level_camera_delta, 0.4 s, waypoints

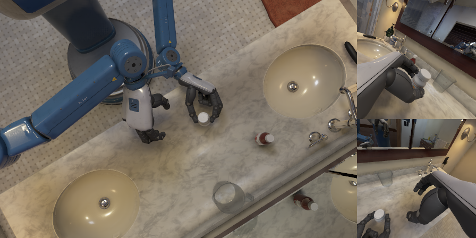R -56 930 85, 37 93 -7, -26 3 -97, 75, tips 21 18 177, 34 115 178, 8 115 178, -14 57 93, -30 56 85. L 105 1121 111, 12 38 -92, -99 16 -6, 43, tips 21 -33 176, 33 -96 178, 8 -98 177, -14 -58 82, -31 -58 74. Camera 1247, 0 100 9, 100 0 0

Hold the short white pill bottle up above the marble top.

R529552509500497503501t500500500i500500500m500500500r500500500l500500500 L416476485493487483485t502470492i498514496m500514495r499498498l500500499
